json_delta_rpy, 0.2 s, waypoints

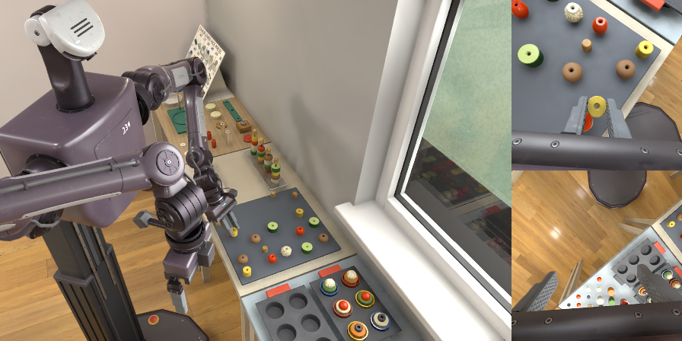R 390 -213 478, 0 0 -100, 0 100 0, 110. L 297 270 75, 48 -16 -87, -31 -95 0, 25. Base. Camera 636 -639 1166, -21 73 -65, 96 27 0

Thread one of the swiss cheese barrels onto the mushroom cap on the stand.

{"right": {"position": {"x": -0.4, "y": -0.1, "z": 0.2}, "rotation": {"roll": 0.0, "pitch": -0.1, "yaw": 0.0}}, "left": {"position": {"x": -20.1, "y": 29.9, "z": 38.4}, "rotation": {"roll": 0.0, "pitch": 0.1, "yaw": 5.5}, "grip": 0.19}, "base": {"forward": 0.0, "left": -0.1, "turn_left": 0.0}}
